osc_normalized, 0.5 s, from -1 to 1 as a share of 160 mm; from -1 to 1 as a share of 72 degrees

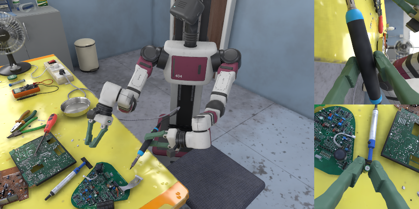R 613 -352 97, 57 -29 -77, -45 -89 0, 8. L 533 -139 63, -15 -95 -27, 12 -29 95, 23. Camera 1185 -17 703, -81 -11 -57, -13 99 -1

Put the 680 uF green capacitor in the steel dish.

[0.003, 0.004, -0.004, 0.000, 0.000, 0.000, 0.91, -0.001, -0.003, 0.235, 0.000, 0.000, 0.000, 1.00]
